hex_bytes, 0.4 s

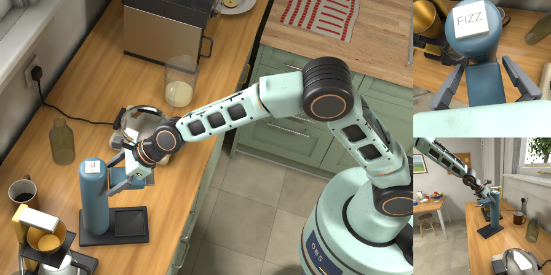R -97 1209 788, -63 77 -8, -13 0 99, 76. Camera 1469, 10 78 61, 99 -13 0

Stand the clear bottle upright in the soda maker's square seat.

7FD7F6799800800800012
